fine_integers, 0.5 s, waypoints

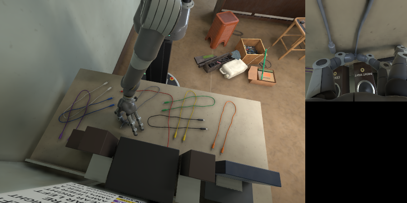R 601 -71 14, 58 -9 -81, 32 94 13, 4, tips 0 -17 158, 30 113 167, 0 10 161, -30 108 170. Base. Camera 817 158 863, -42 -10 -90, -22 98 0
60067,-7140,1354,4634,24779,278,412,0,-1708,15792,3034,11258,16671,0,1034,16073,-3034,10797,16978,0,0,0

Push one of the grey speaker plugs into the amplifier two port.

59984,-3287,7871,3993,24890,617,0,0,-910,15394,3034,9983,17484,0,-218,15324,-3034,9598,17573,6,0,-1
